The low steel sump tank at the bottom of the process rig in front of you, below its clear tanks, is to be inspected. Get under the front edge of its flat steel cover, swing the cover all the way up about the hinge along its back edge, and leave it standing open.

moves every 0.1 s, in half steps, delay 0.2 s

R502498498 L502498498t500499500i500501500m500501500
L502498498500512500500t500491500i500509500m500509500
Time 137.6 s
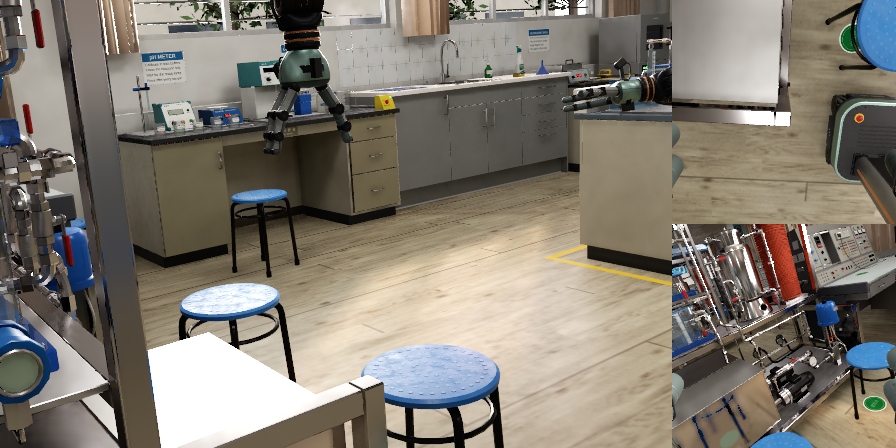C512 R646531700400507505507523597126t500425646i512574647m488574647e723487631 L490529556500600500582500558126t500575645i512426647m488426647e520435491

L502498498500532500500t500488500i500512500m500512500
L502498498500558500500t500489500i500511500m500511500
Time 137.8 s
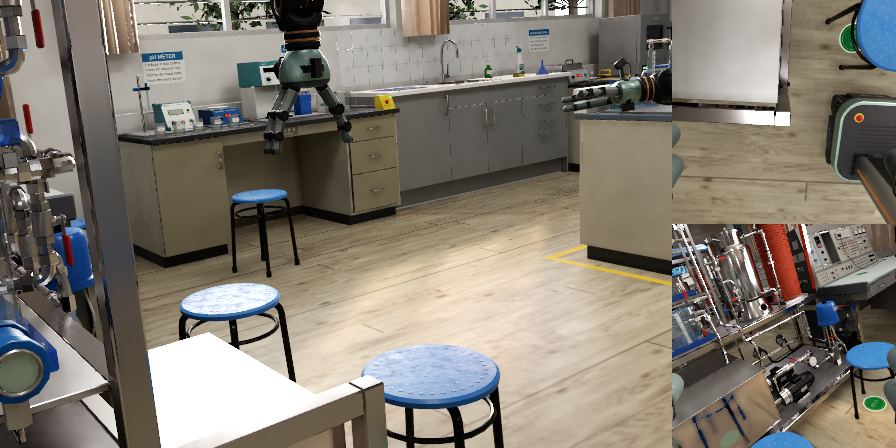C512 R646531700400507505507523597126t500425646i512574647m488574647e723487631 L490529556500600500582500557126t500574646i512427647m488427647e520435491

L502498498500582500500t500491500i500511500m500511500
L502498498500594500500t500493500i500511500m500511500
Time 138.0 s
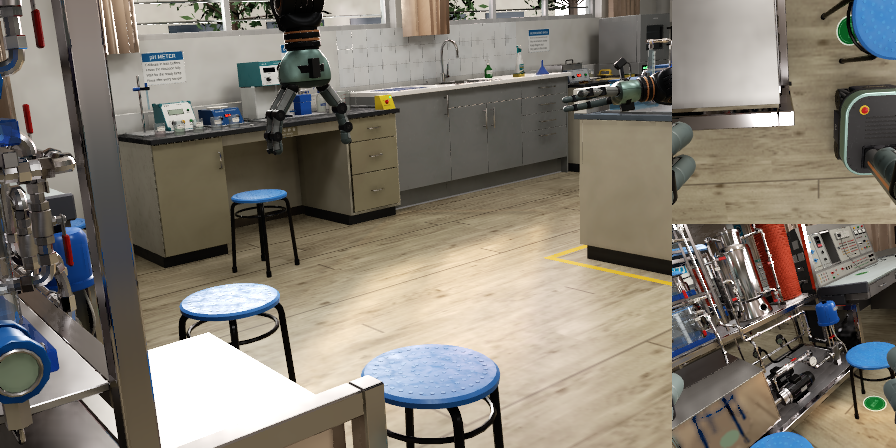C512 R646531700400507505507523597126t500425646i512574647m488574647e723487631 L490529556500600500590500544113t500566646i512436647m488436647e520436491

L502498498500596500500t500494500i500511500m500511500
L502498498502598500500t500494500i500511500m500511500
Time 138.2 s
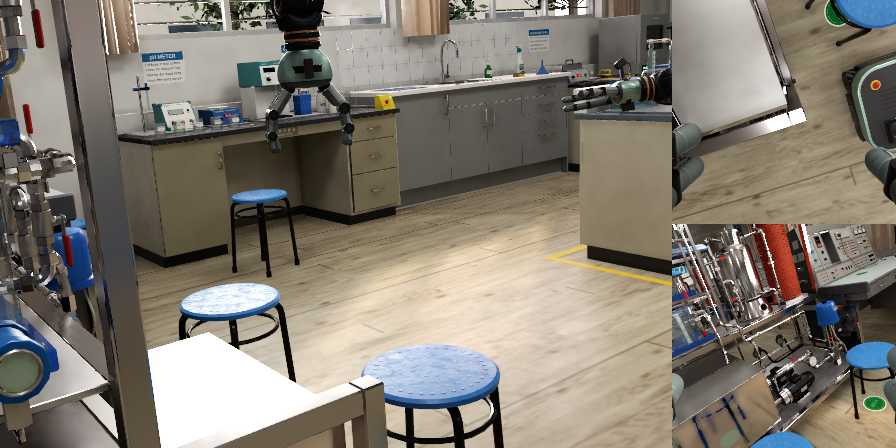C512 R646531700400507505507523597126t500425646i512574647m488574647e723487631 L490529556500600500599500513102t500561646i512441647m488441647e520436491

L502498498502600500500t500494500i500511500m500511500
L502496498500600500500t500493500i500511500m500511500
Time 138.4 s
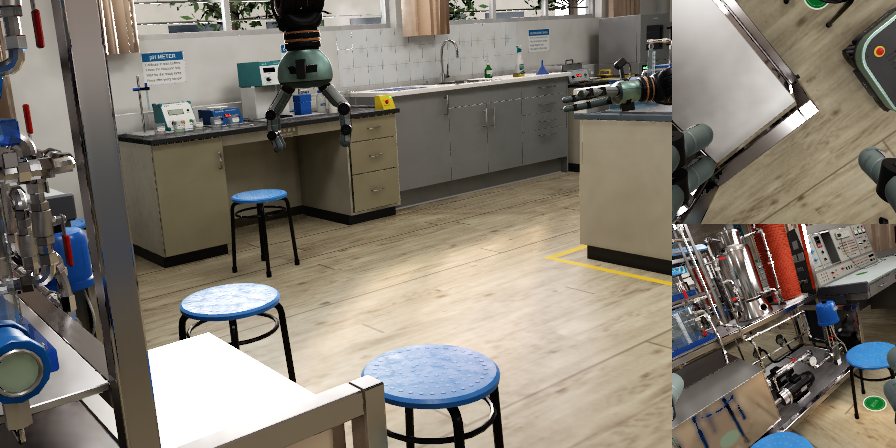C512 R646531700400507505507523597126t500425646i512574647m488574647e723487631 L490529556500600500598500479092t500557646i512448647m488448647e520437491

L502498498500598500500t500492500i500512500m500512500
L500498498500598500500t500491500i500505500m500505500
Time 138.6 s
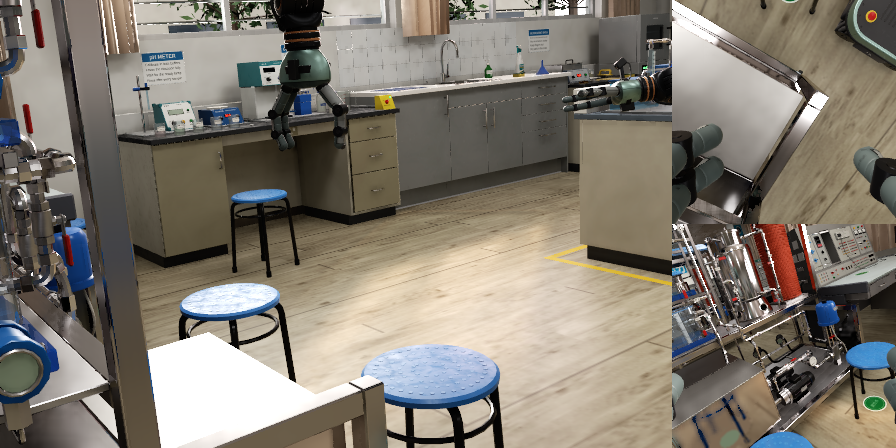C512 R646531700400507505507523597126t500425646i512574647m488574647e723487631 L490529556500600500583500445082t500554646i512454647m488454647e520434492

L501498496500598500500t500491500i500505500m500505500
L502496498500598500500t500491500i500504500m500504500
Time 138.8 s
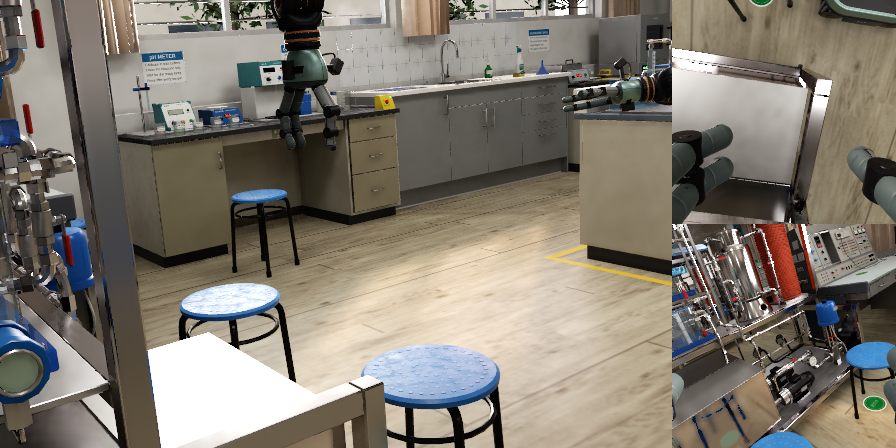C512 R646531700400507505507523597126t500425646i512574647m488574647e723487631 L490529556500600500559500419071t500549646i512461647m488461647e520435491

L502496498500596500500t500491500
L502498498500600500500t500497499i500504499m500504499
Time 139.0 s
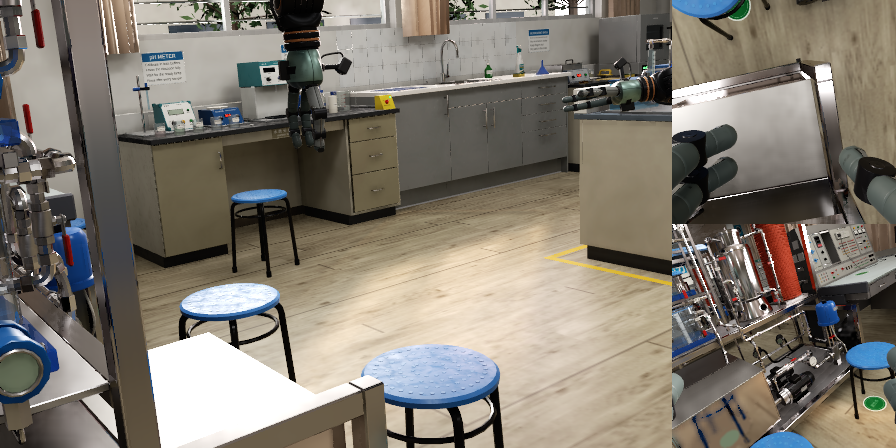C512 R646531700400507505507523597126t500425646i512574647m488574647e723487631 L489529556500600500526500404064t500543646i512462647m488462647e520436491

L503498496500598500500t500489498i500511498m500511498
L502498498500598500500t500496499i500503499m500503499
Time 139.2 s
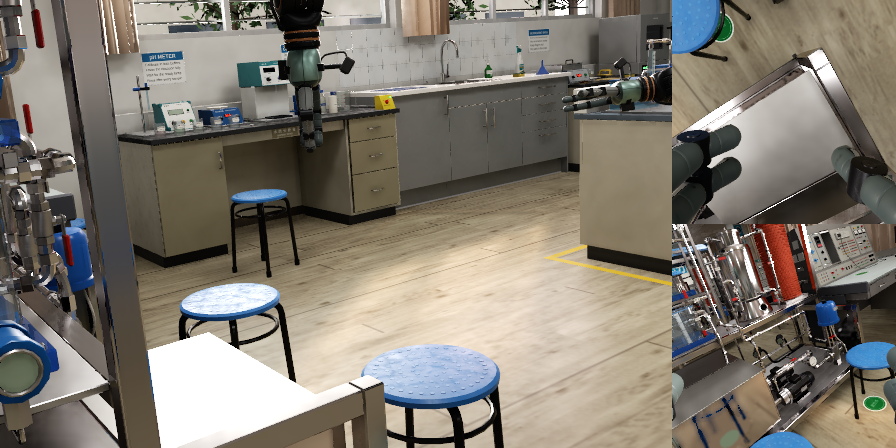C512 R646531700400507505507523597126t500425646i512574647m488574647e723487631 L490529556501600500491500400056t500538646i512465647m488465647e520436491

L502498498500598500500t500499500i500498500m500498500
L502498498502590500500
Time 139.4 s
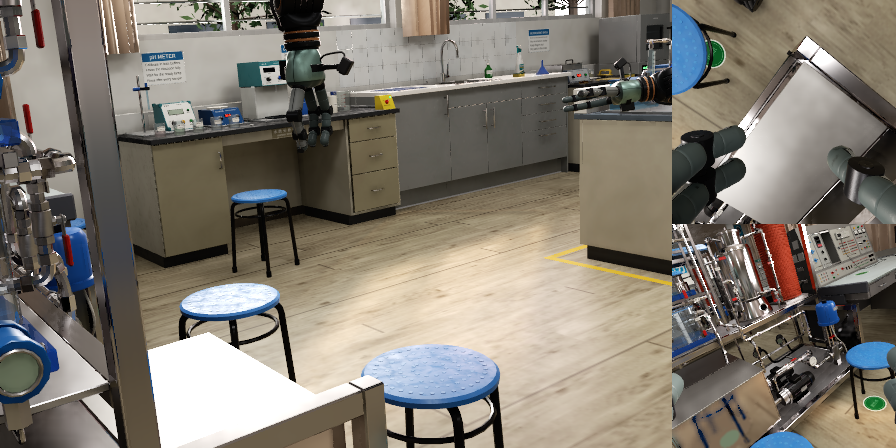C512 R646531700400507505507523597126t500425646i512574647m488574647e723487631 L490529556501600500457500410047t500534645i512470646m488470646e520436491

L502498498502572500500i500496501m500496501
L494506501499548506500
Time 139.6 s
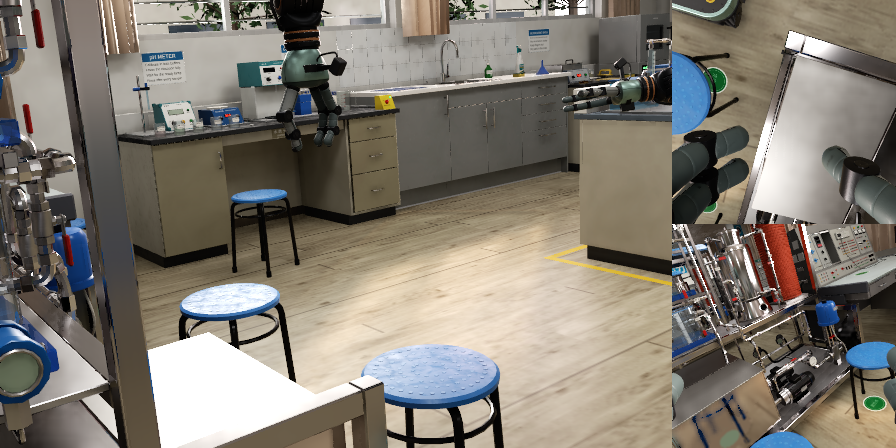C512 R646531700400507505507523597126t500425646i512574647m488574647e723487631 L490529556501600500428500431048t500534645i512468646m488468646e520437491

L483522506500522512500
L476532511500508514500
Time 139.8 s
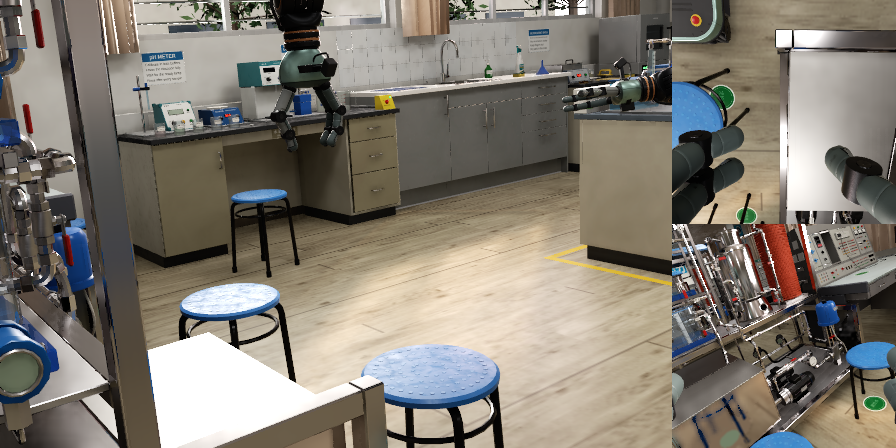C512 R646531700400507505507523597126t500425646i512574647m488574647e723487631 L489529556500600500413500450052t500535645i512466646m488466646e520434492

L474536513500502516500
L474542527499502520500
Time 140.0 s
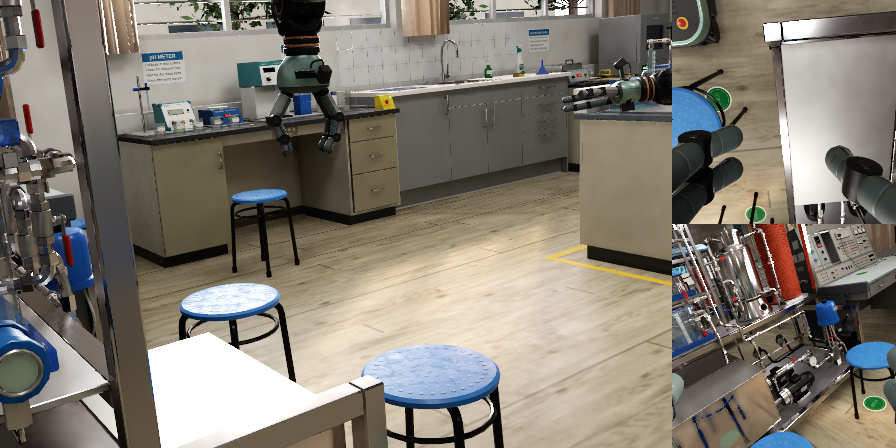C512 R646531700400507505507523597126t500425646i512574647m488574647e723487631 L487532557495600501411496455053t500536645i512466647m488466647e523443490

L472548541495502524500
L475548553493500525500
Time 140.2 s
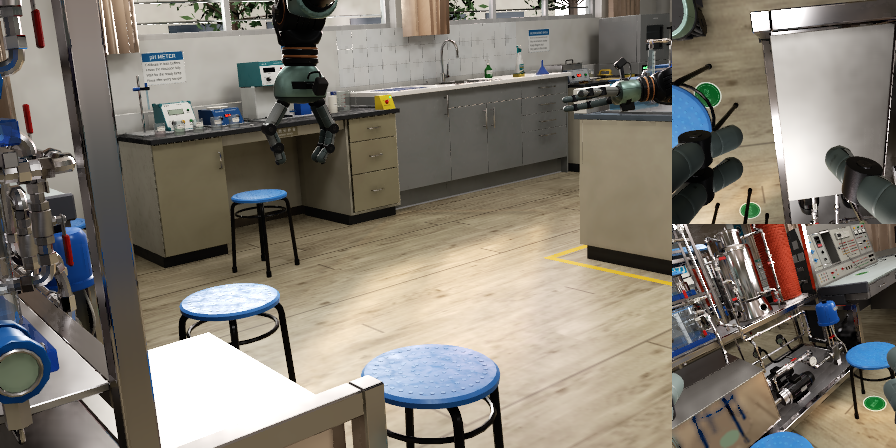C512 R646531700400507505507523597126t500425646i512574647m488574647e723487631 L484536559490599500411491456053t500536645i512466647m488466647e528455491

L479548566488500527500
L486548577484500528500
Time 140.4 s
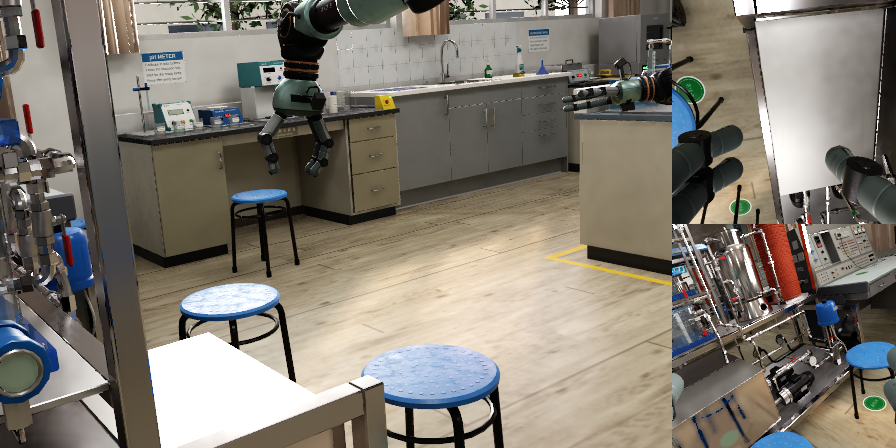C512 R646531700400507505507523597126t500425646i512574647m488574647e723487631 L481541564482598499411483457053t500536645i512466647m488466647e533469497

L495540586480500528500
L503530585478500525500
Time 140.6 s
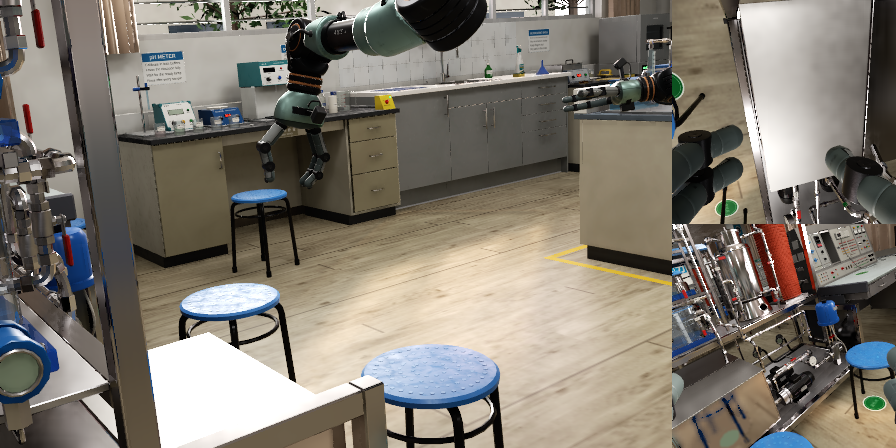C512 R646531700400507505507523597126t500425646i512574647m488574647e723487631 L478547571473596494413473458053t500536645i512466647m488466647e540481507

L506520573483500520500
L507510549488500515500
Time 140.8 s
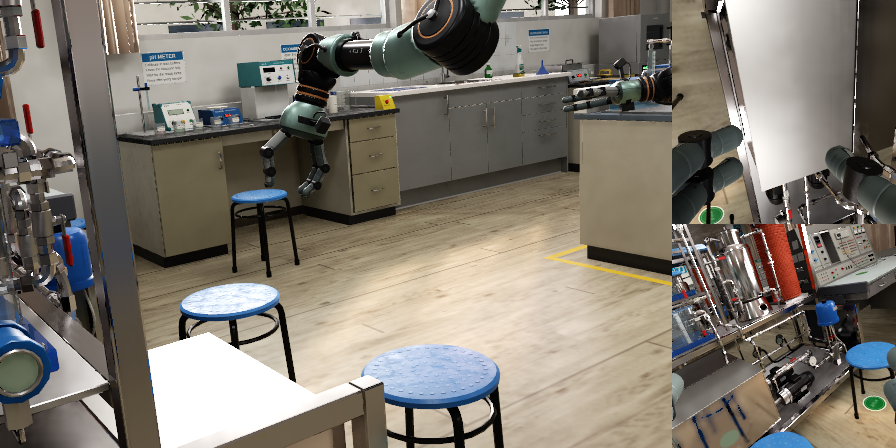C512 R646531700400507505507523597126t500425646i512574647m488574647e723487631 L477551580465593487416462460053t500536645i512466647m488466647e546491522

L503504523
L501500504497500504500
